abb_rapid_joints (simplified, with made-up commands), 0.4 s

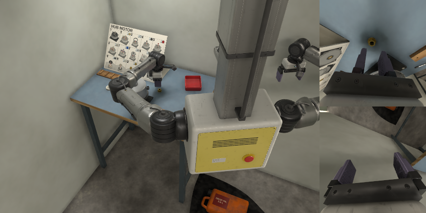R joints 101 82 -91 118 96 -98 37, 401 -434 1022, 0 0 -100, 0 100 0, 94. L joints 77 34 -82 76 79 -88 126, 627 226 871, 0 0 -100, -100 9 0, 31. Torso joints 273. Base. Camera -668 272 1922, 72 -3 -69, -8 -100 -4
T_ROB_R: MoveAbsJ [100.7,81.7,-90.6,117.9,96.0,-98.1,36.6], v10, fine, tool0;
T_ROB_R: g_MoveTo 94.0;
T_ROB_L: MoveAbsJ [77.2,33.9,-82.3,75.6,79.5,-87.7,125.8], v10, fine, tool0;
T_ROB_L: g_MoveTo 31.0;
Set_torso [272.6];
Set_base [0.0,0.0,0.0];

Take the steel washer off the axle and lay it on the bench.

T_ROB_L: MoveAbsJ [83.5,41.8,-81.1,83.2,84.5,-93.5,103.9], v300, fine, tool0;
Set_base [-0.1,0.0,0.0];
